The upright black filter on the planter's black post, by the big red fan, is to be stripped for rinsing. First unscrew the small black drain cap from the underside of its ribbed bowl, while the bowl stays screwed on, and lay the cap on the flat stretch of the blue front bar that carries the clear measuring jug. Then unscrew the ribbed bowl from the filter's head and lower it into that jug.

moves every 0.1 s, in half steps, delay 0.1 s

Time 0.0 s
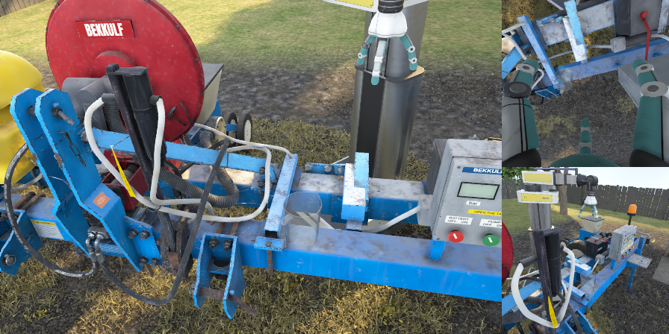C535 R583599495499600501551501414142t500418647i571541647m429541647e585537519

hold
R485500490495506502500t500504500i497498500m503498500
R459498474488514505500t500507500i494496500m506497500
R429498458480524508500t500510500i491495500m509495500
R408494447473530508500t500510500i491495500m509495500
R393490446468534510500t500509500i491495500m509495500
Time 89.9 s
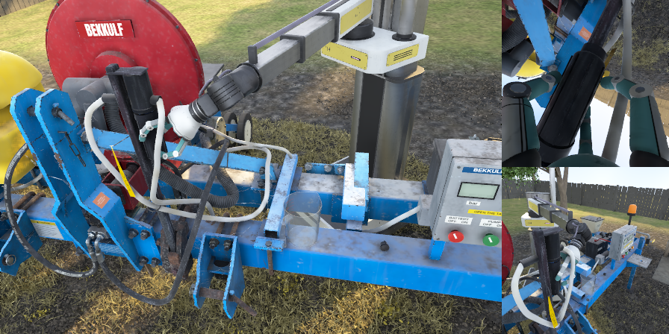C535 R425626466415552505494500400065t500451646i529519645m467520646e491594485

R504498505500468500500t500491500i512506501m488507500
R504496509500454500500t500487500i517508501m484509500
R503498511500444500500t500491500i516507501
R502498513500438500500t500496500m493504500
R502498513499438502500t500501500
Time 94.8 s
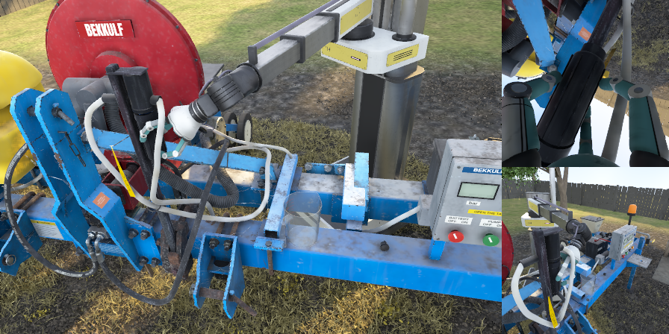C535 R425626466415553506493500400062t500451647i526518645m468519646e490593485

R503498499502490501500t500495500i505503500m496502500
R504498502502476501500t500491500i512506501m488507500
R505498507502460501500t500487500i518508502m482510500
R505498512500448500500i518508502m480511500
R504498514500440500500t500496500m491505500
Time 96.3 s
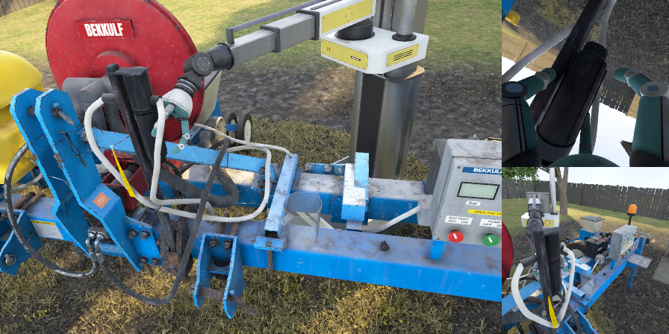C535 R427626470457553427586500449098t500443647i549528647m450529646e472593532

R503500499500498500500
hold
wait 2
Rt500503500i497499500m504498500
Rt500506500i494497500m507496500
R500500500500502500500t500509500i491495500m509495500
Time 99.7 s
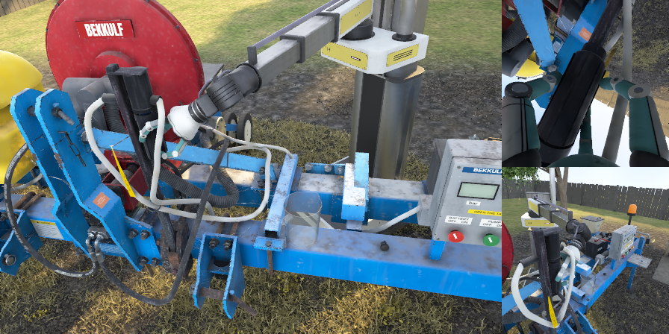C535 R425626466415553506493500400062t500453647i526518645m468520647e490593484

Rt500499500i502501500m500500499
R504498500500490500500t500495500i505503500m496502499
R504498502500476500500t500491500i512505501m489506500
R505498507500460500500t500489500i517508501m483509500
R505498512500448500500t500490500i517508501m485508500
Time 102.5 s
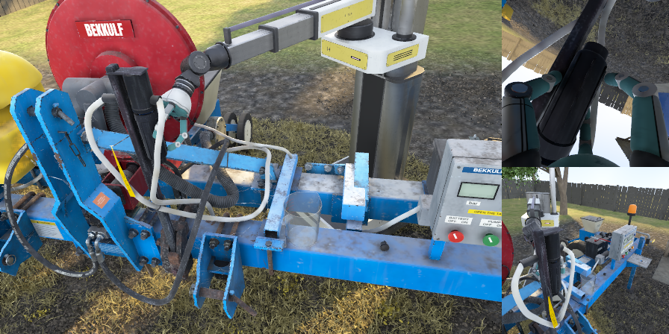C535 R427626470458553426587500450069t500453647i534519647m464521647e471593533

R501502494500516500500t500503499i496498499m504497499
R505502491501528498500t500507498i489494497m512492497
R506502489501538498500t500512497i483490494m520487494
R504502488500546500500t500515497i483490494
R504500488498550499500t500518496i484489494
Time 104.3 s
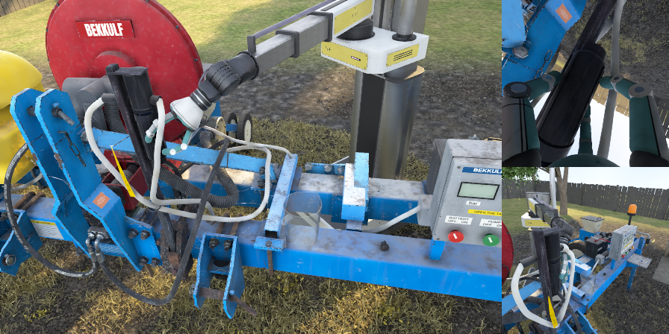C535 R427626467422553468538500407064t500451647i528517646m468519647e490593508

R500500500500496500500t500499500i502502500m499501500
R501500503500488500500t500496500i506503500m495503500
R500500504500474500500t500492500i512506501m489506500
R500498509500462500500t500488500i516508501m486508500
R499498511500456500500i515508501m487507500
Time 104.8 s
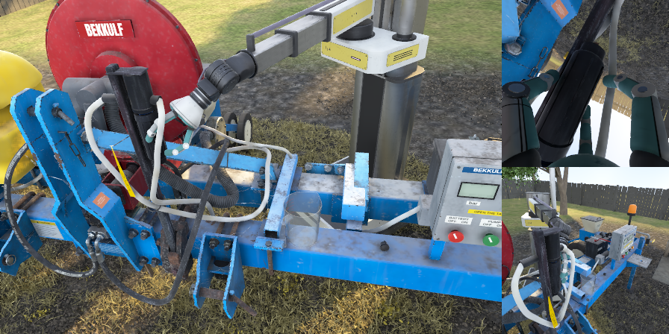C535 R427626467425553461547500412074t500447647i534521646m464522647e488593512

R498498512500452500500t500496500i510505500
R497498510500450500500t500501500
R495498509499452502500t500503500
R496498507500456500500t500503500
R497498505498462499500t500503500
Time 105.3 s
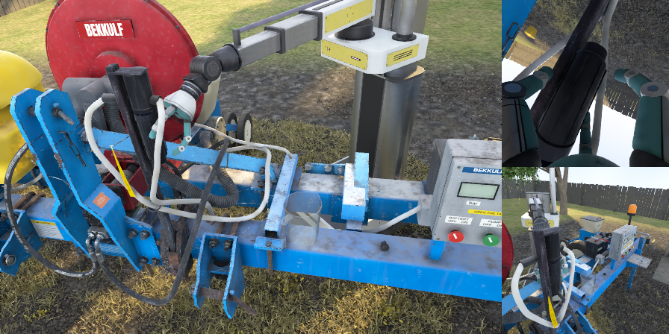C535 R427626469447553434579500438099t500439647i548528647m451528647e477593528

R499498502498478499500t500503500
hold
hold
hold
Rt500502500i498499500m501499500
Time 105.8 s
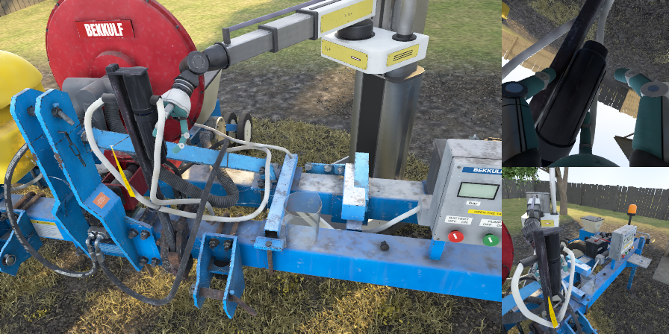C535 R427626470460553425588499453097t500443647i549528647m451528647e470593533

Rt500505500i495497500m504497500
Rt500508500i492495500m507495500
R500500500500502500500t500511500i491494500m510494500
Ri490494500m510494500
Rt500509500i490494500m510494500
R502500496502502501500t500511500i495497500m505497500
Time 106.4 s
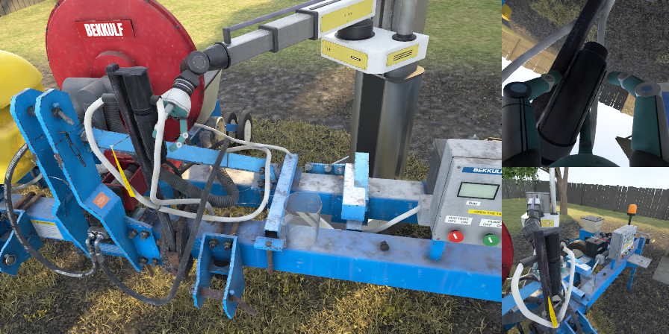C535 R427626470459553426587499451075t500452647i538522647m462522647e471593533

R500500496502506501500t500512500i496497500m501500500
R501502494500516500500t500502499i497498499m504498499
R505502491500526500500t500506498i490494497m511493497
R506502489500536500500t500511497i483491495m519487495
R506502489500542500500t500516497i483491495m517489495
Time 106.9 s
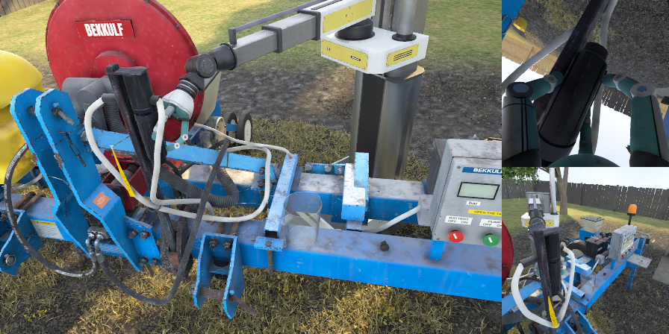C535 R427626469448553433579500439065t500454647i532518646m467520646e475593530

R504500488498546499500t500518496i484490495m516489495
R504500488498548499500i486489495
R504500488498544499500i488489495m514489495
R503500490500536500500t500517497
R501498494499522502500
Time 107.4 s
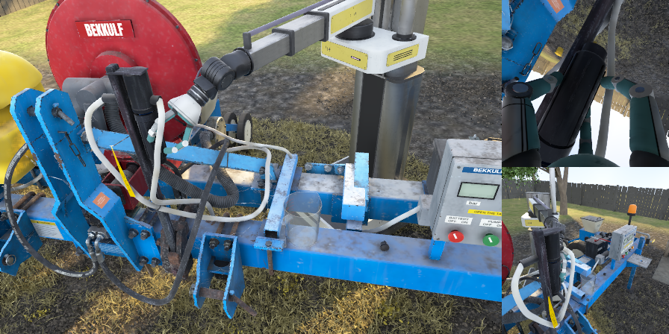C535 R427626468427554458550500414061t500454646i528518645m469519646e486593515

R502498496i489488496m514489495
hold
Ri489487496m513488495
Rt500493500i506504500m493504500
Rt500491500i508505501m491505501
Rt500487499m491506501
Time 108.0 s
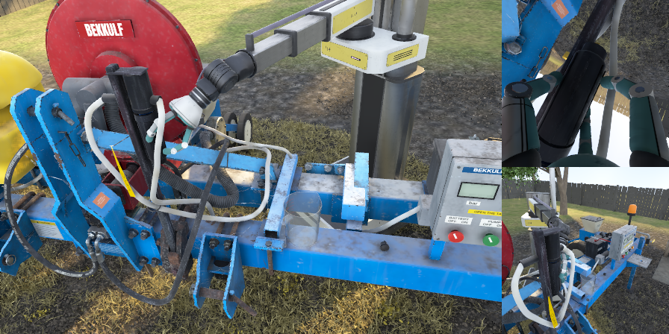C535 R427626468424553462545500411069t500450647i531520646m465520646e488593511

Rt500487499i508505501m491506501
R500500500t500487498i508504500m493504499
Rt500487498i508503500m496502500
R500500500t500487497
Rt500487497m500499500
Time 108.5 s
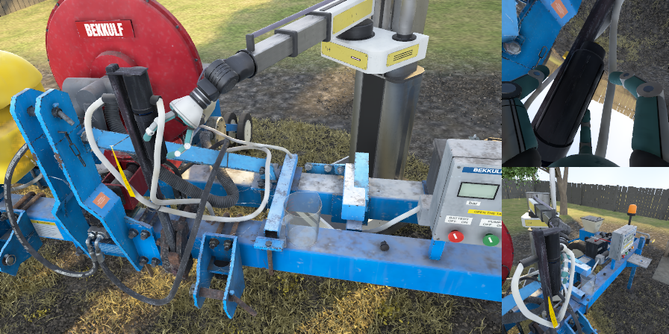C535 R427626467424553462545500410096t500432644i542525647m456526647e489593511

Rt500487496i501500500
Rt500489497
Rt500492497
Rt500494498
Rt500495499
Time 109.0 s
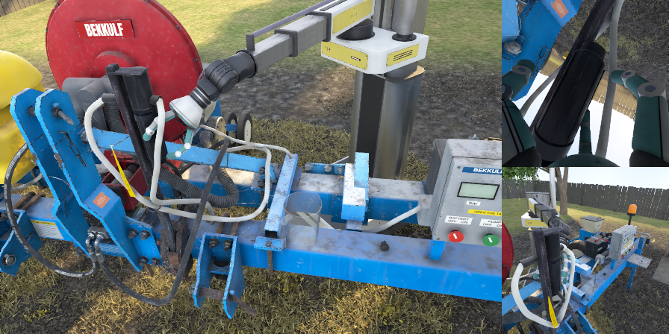C535 R427626467424553462545500410108t500414639i544525647m456525647e489593511

R502500501t500490497
R519498508496492500500t500490497
R540494519491484500500t500490496
R554488540481484497500t500491496
R554484551469492490500t500491495
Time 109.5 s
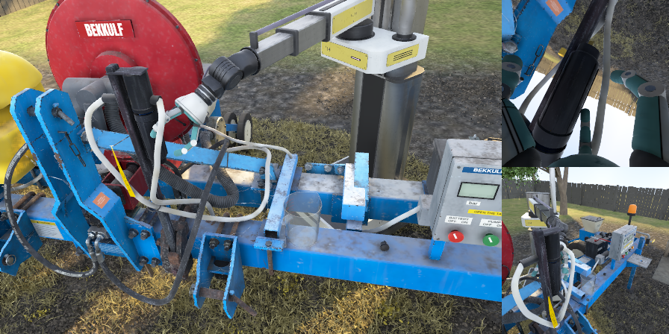C535 R434625471428551453552494415118t500400635i544525647m456525647e494593520

R536484553458502480500t500491495
R517484545450508471500t500492495
R501484537447512468500t500492494
R493484535448516466500t500493493
R490484528450516462500t500496496
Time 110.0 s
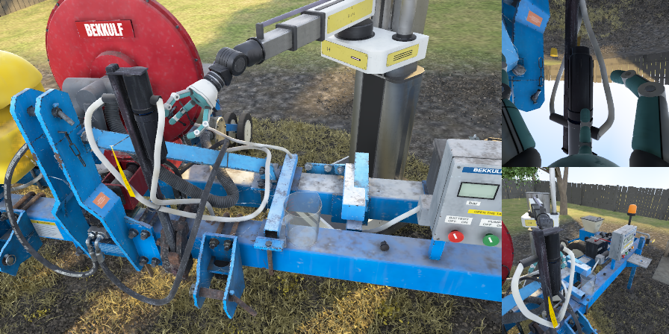C535 R439620482435544437537447424126t500387627i544525647m456525647e495593539

R488486523453516461500t500501500
R486486513453514460500
R486486504453514460500t500502501
R480486494454512458500
R476484485454510458500
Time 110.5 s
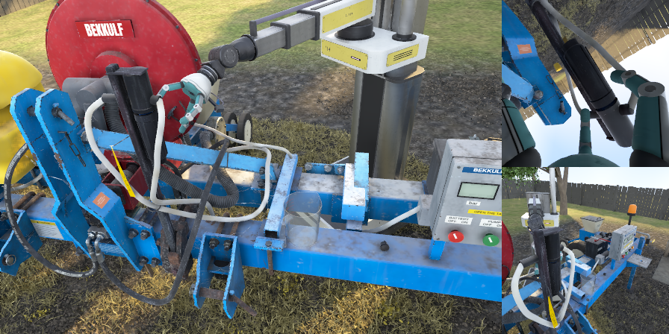C535 R436617485441538429506414449126t500388626i544525647m456525647e491593546

R470482471461506463500
R469482461468504472500
R468488458481500485500
R472492463
R478496473499496502500
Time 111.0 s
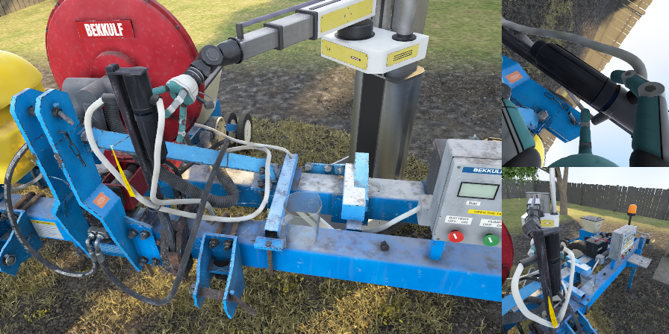C535 R428613475447532421481405474126t500388626i544525647m456525647e479593541

R485498481501496503500
R491498491501498503500
hold
hold
hold
Ri491494500m510495500
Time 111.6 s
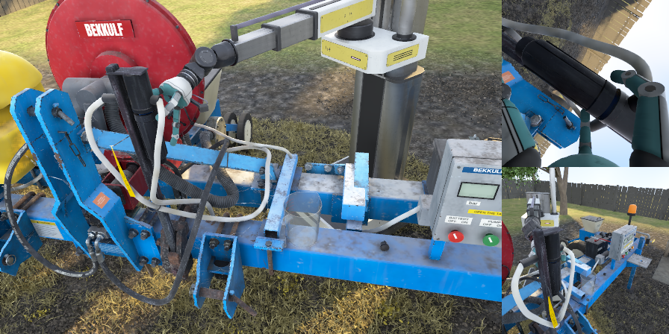C535 R426613472448531421483405474126t500388626i544525647m456525647e476593539

Ri484491500m516491500
hold
Ri490494500m518491499
Ri483491498m520491497
Rm520492497
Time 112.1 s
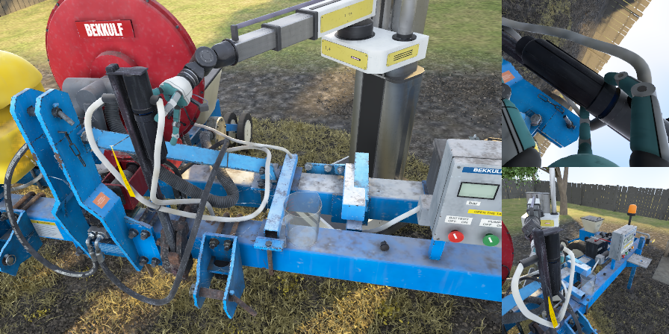C535 R426612473448531421483405474113t500388626i536520648m464519648e476593539

hold
Ri483493497
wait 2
R500506496501506498500m519494496
R503506495501514498500
R504504493503522499500
R505504491502526501500
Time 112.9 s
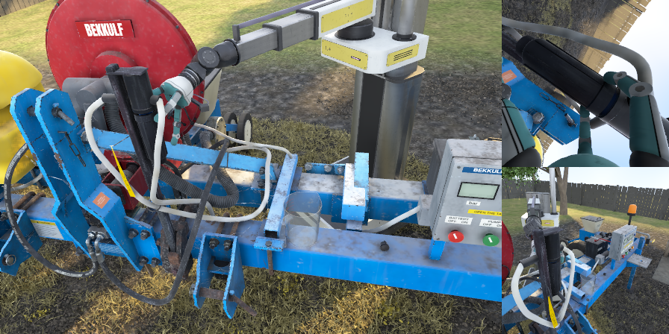C535 R426612473444531423481405475112t500388626i536519649m465519649e478593537

R506504489501528498500
R506506489501526498500
R506506489503526499500
R505502491502528501500
R505500496500526500500
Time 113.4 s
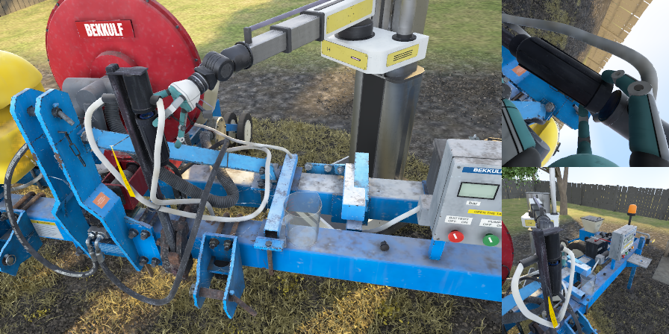C535 R427613471428532439476405479110t500388626i537515649m466515649e488593528

R505502496498522499500
R501500498500516500500
hold
hold
hold
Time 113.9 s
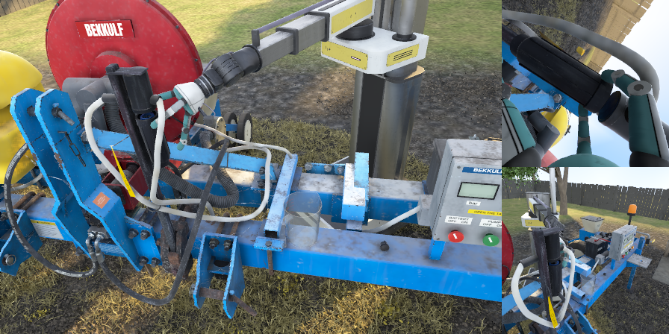C535 R427613471419532452473405483109t500388626i537514649m466515649e493593520

R506500506
R512500511
R521500516
R530500520
R545500526
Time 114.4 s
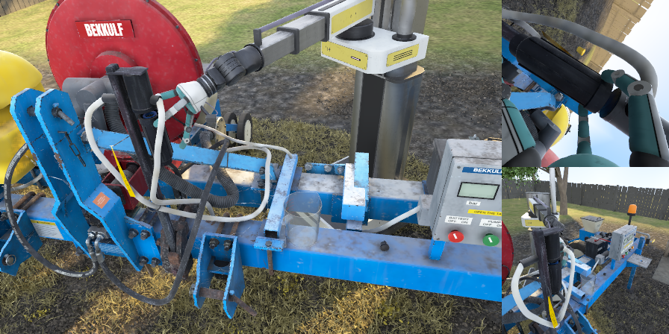C535 R430613473419532452473405483109t500388626i537514649m466515649e497593524

R561500530
R574500528498496499500
R583500523500492500500
R592500519500490500500
R600500516500488500500
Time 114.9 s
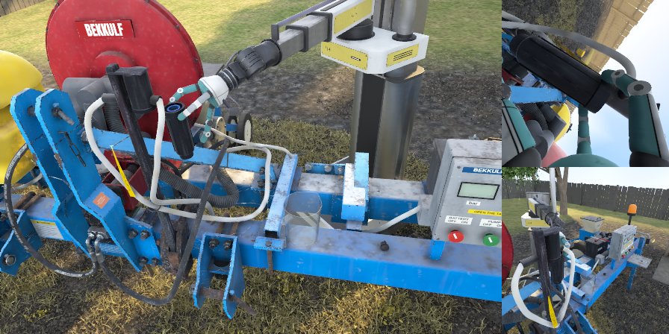C535 R446613480420532449473405483109t500388626i537514649m466515649e510593531

R605500510500484500500
R609500508500482500500
R611504504501478498500
R609506503502476496500
R609506499502472496500
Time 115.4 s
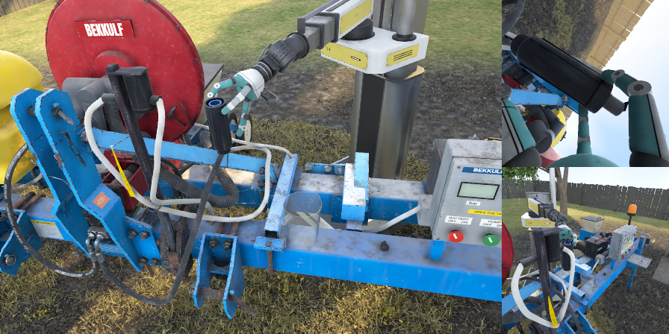C535 R474614482428533438475406478109t500388626i537514649m466515649e531593541

R608504496501470498500
R608502492501468498500
R607498491498468499500
R607490486495466502500
R603482484491466504500
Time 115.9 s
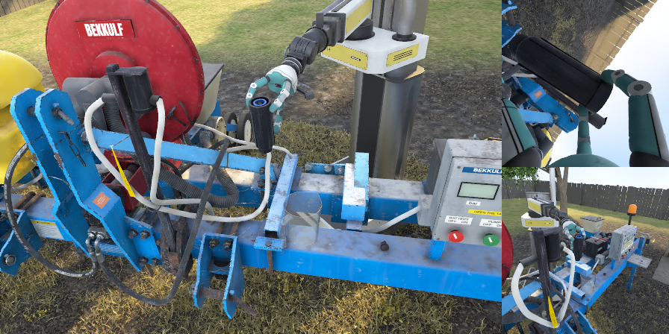C535 R506614480450534420481406472109t500388626i537514649m466515649e549593552

R587478485490470506500
R570476487490474506500
R549478488490482506500
R532480490491488504500
R516488495
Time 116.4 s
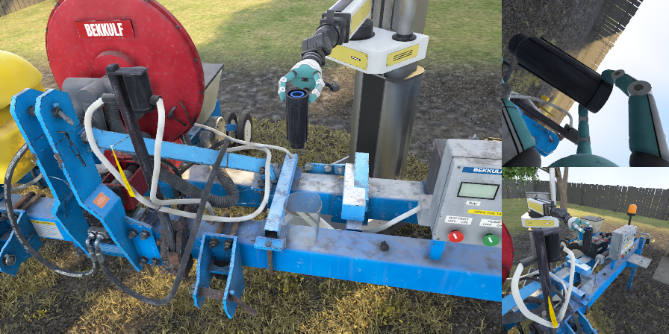C535 R525609477467526409491403476109t500388626i537514649m466515649e555593555

R505496498
R502500501500498500500
R500500500
hold
hold
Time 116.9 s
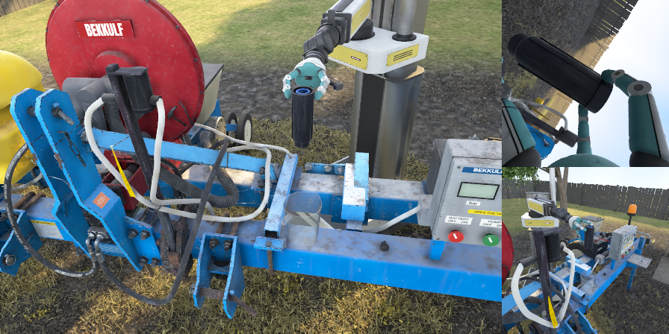C535 R527608476470523408493403478109t500388626i537514649m466515649e556593555

R500506500e500506500
R500516500e500516500
R500528500e502528501
R500538500e502538501
R500548500e500544500
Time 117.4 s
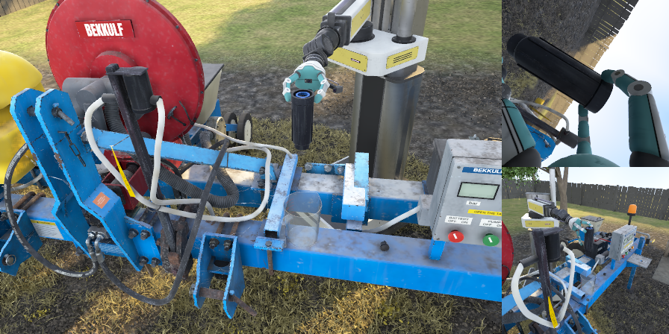C535 R527611476470523408493403478109t500388626i537514649m466515649e556596555

R500556500e501546498
R499558502e501546498
R499552502e500546500
R500552500e500546500
R500550500e501546498
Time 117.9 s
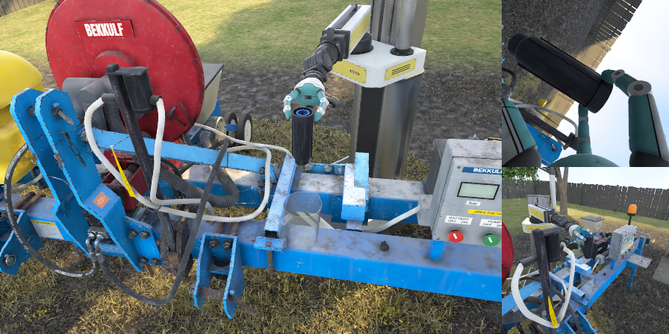C535 R527624476470525408492403476109t500388626i537514649m466515649e556609555

R500550500e502546501
R499550502e500546500
R500550500e500546500
R500548500e502546501
R500550500e502546501
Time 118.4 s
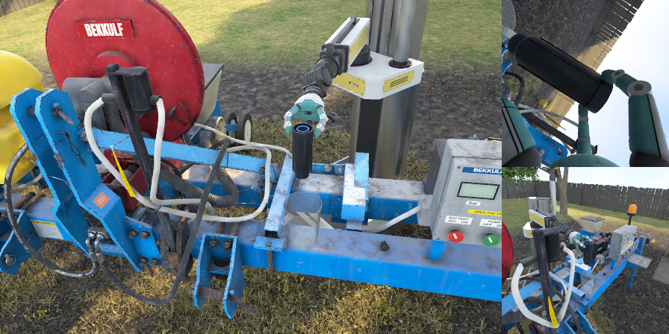C535 R527637476470525408492403476109t500388626i537514649m466515649e556621555

R500550500e502546501
R500550500e500546500
R500550500e502546501
R499550502e502546501
R499546502e502546501
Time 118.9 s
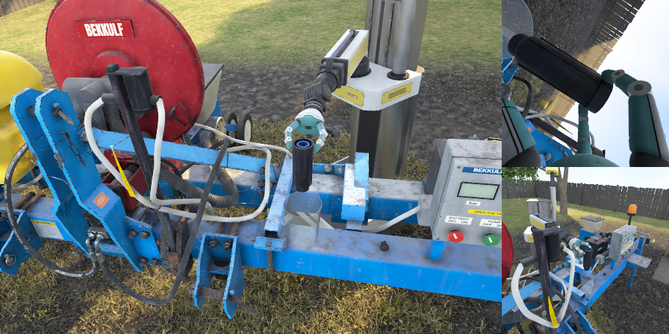C535 R527649476470525408492403476109t500388626i537514649m466515649e556634555

R502536501e501544503
R502524501e502530501
R500510500e500514500
hold
hold
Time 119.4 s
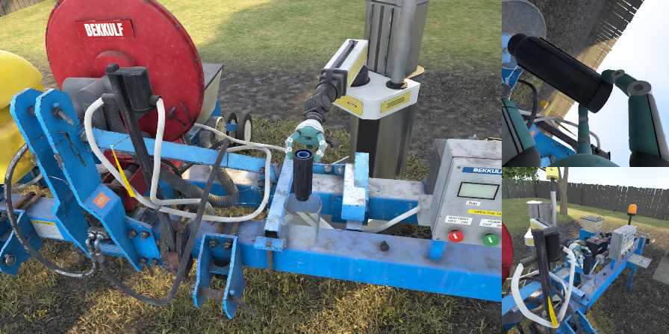C535 R527657476470523408493403478109t500388626i537514649m466515649e556643555

hold
R503504499503500499500
R504508497
R504510497503500499500
R502508496503500499500
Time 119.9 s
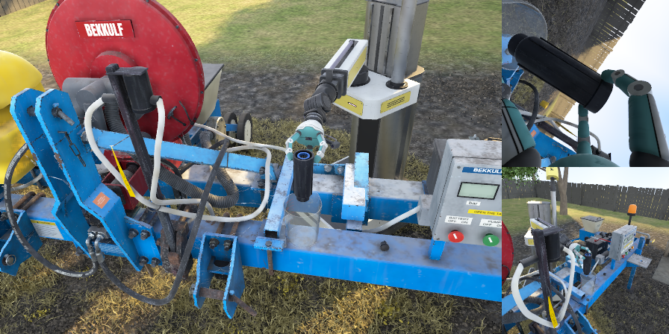C535 R527658475470525408492403476109t500388626i537514649m466515649e556643555

R501506498503500499500
hold
hold
R500498500
hold
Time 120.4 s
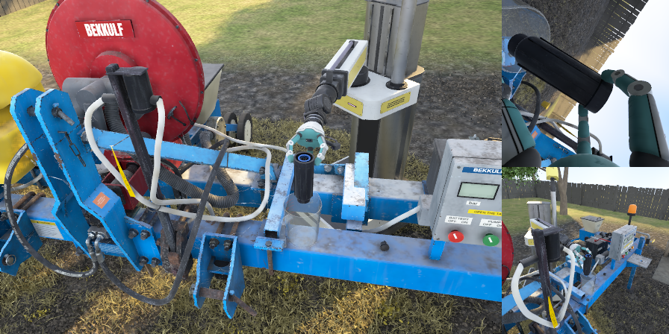C535 R527659475470526408492403475109t500388626i537514649m466515649e556643554

R500506500
R500518500e501516498
R500532500e500532500
R500546500e501542498
R500556500e501546498
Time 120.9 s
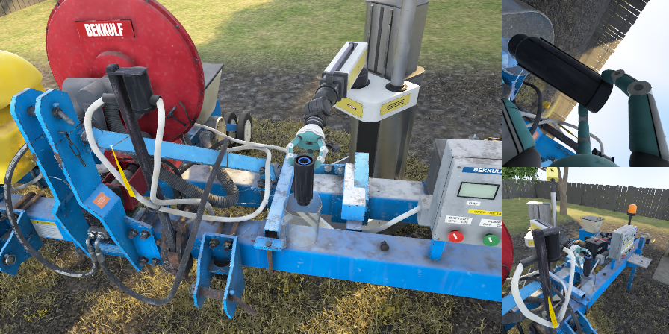C535 R527663475470526408492404475109t500388626i537514649m466515649e556646554

R500558500e499546497
R500556500e501546498
R500552500e500546500
R500550500e500546500
R499550502e500546500
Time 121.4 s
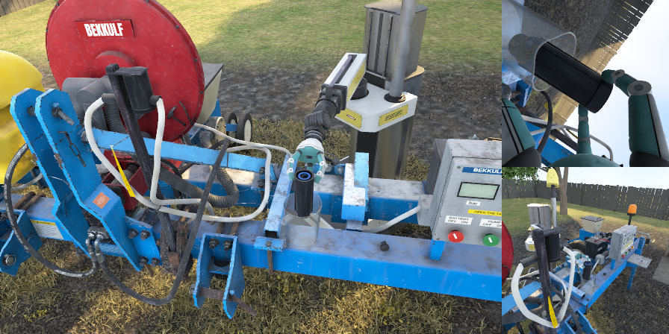C535 R527678475470528409491404473109t500388626i537514649m466515649e556661554

R499552502e500546500
R500552500e500546500
R500552500e501546498
R500548500e502546501
R500540500e502546501
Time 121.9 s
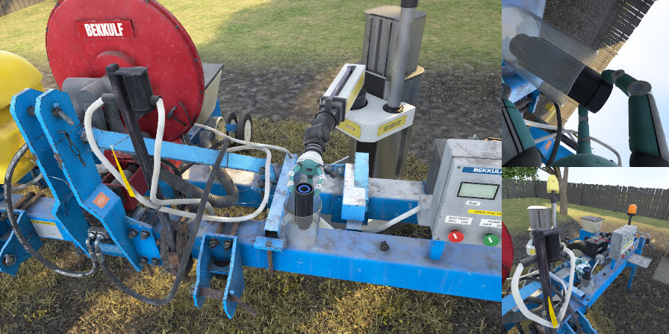C535 R527690475470528409491404473109t500388626i537514649m466515649e556674554

R500528500e501536503
hold
hold
R500500500
hold
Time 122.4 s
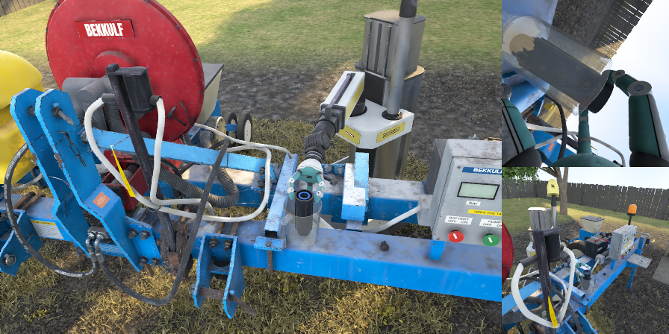C535 R527695475470526408492403475110t500388626i537515649m466515649e556679554

hold
Ri516509500m483510500
Ri523513499m477513499
Ri525514498m475514499
Ri512509498m487509498
Ri496502498m502502498
